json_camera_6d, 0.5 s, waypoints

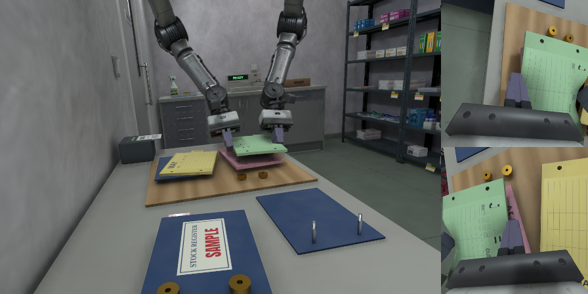R 27 -4 829, 22 88 -42, -98 21 -7, 0. L 181 -16 844, 4 90 -44, -99 -2 -12, 0. Base. Camera 1119, -7 -97 -25
{"right": {"position": [0.027, -0.004, 0.829], "rotation": [-0.031, -0.425, -0.905, -0.976, 0.210, -0.066], "gripper": 0.000}, "left": {"position": [0.181, -0.016, 0.844], "rotation": [0.118, -0.442, -0.889, -0.992, -0.016, -0.124], "gripper": 0.000}, "base": [0.000, 0.000, 0.000]}

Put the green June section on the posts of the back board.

{"right": {"position": [0.028, -0.017, 0.826], "rotation": [-0.032, -0.425, -0.905, -0.975, 0.214, -0.066], "gripper": 0.000}, "left": {"position": [0.178, -0.029, 0.841], "rotation": [0.122, -0.442, -0.889, -0.992, -0.023, -0.125], "gripper": 0.000}, "base": [0.000, 0.000, 0.000]}
